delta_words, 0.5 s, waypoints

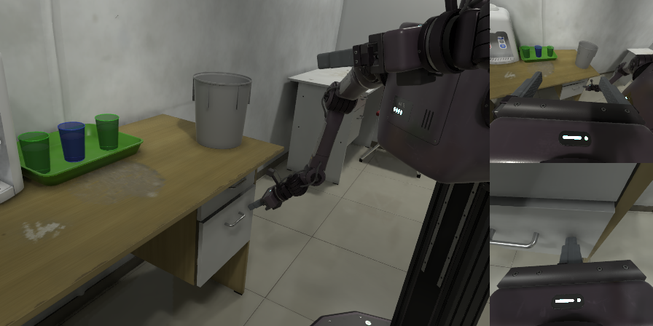R 89 727 1262, -72 64 26, 34 0 94, 0. L 169 58 561, -48 25 84, 85 -13 52, 110. Camera 1231, 3 40 92, 100 -8 0

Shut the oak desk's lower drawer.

R left 19 up 1 away 7 tipleft 1 L left 1 tipaway 0
